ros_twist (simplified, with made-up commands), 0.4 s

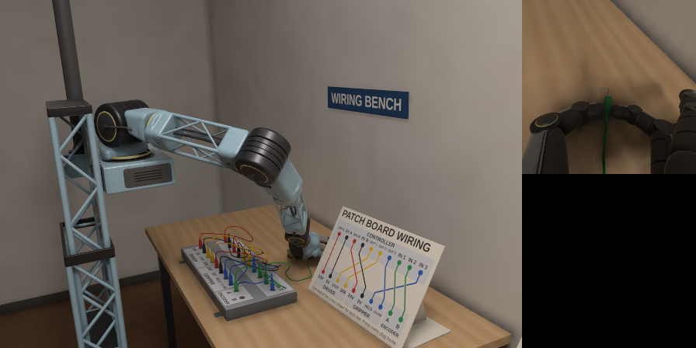R 690 -13 9, 48 56 -68, 83 -54 14, 6, tips 0 -17 157, 30 118 163, 0 12 158, -30 122 159. Base. Camera -149 -1488 765, 39 89 -24, 91 -41 -5

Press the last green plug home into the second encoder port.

twist: {linear: {x: 0.000, y: -0.001, z: 0.011}, angular: {x: -0.01, y: -0.01, z: 0.02}}
gripper: {position: 0.000}
thumb: {thumb_x: 0.000, thumb_y: 0.002, thumb_z: 0.000}
index: {index_x: 0.000, index_y: -0.028, index_z: 0.017}
middle: {middle_x: 0.000, middle_y: -0.004, middle_z: 0.001}
ring: {ring_x: 0.000, ring_y: -0.011, ring_z: 0.008}
cmd_vel: {linear: {x: 0.000, y: 0.000}, angular: {z: 0.000}}
